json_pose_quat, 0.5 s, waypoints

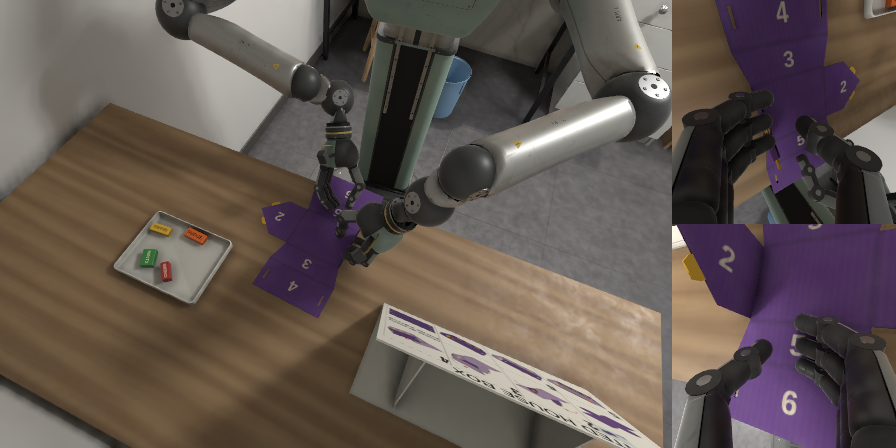R 452 -65 836, 63 26 -73, 4 -95 -31, 20, tips 0 -20 145, 23 18 147, 0 18 147, -23 18 146. L 584 -17 906, -3 -49 -87, -40 -79 46, 20, tips 0 20 145, 23 -18 147, 0 -18 147, -23 -14 146. Camera 942 29 1577, -50 -10 -86, -28 96 5
{"right": {"position": [0.452, -0.065, 0.836], "rotation": [0.154, -0.929, 0.034, -0.335], "gripper": 0.020, "thumb": [0.000, -0.020, 0.145], "index": [0.023, 0.018, 0.147], "middle": [0.000, 0.018, 0.147], "ring": [-0.023, 0.018, 0.146]}, "left": {"position": [0.584, -0.017, 0.906], "rotation": [0.250, 0.946, -0.202, 0.038], "gripper": 0.020, "thumb": [0.000, 0.020, 0.145], "index": [0.023, -0.018, 0.147], "middle": [0.000, -0.018, 0.147], "ring": [-0.023, -0.014, 0.146]}}

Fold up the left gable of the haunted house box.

{"right": {"position": [0.453, -0.067, 0.830], "rotation": [0.151, -0.930, 0.032, -0.334], "gripper": 0.021, "index": [0.023, 0.019, 0.147], "middle": [0.000, 0.019, 0.147], "ring": [-0.023, 0.046, 0.151]}, "left": {"position": [0.566, -0.078, 0.887], "rotation": [0.250, 0.946, -0.201, 0.038], "gripper": 0.021, "index": [0.023, -0.019, 0.147], "middle": [0.000, -0.019, 0.147], "ring": [-0.023, -0.018, 0.147]}}
